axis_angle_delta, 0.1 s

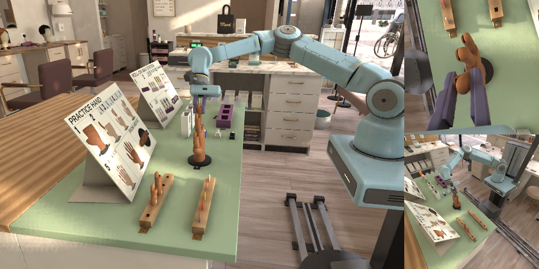R 659 -22 209, -1 57 -82, 100 0 -1, 17. Base. Camera 495 876 514, 14 -91 -40, -99 -16 0

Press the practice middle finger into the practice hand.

position: 0.1 0.0 -0.4; rotation: -0.62 0.76 -0.19 0.1; gripper: 0.0
base: 0.0 0.0 0.0
